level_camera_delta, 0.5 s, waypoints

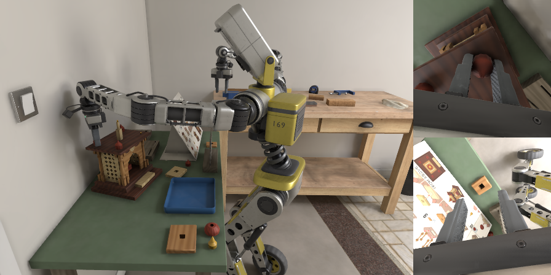R 84 325 1451, 0 100 0, 92 0 -40, 42. L -435 414 943, 0 100 0, -50 0 86, 26. Base. Camera 633, 0 39 92, 100 0 0

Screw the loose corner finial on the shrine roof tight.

L500500500500549500494
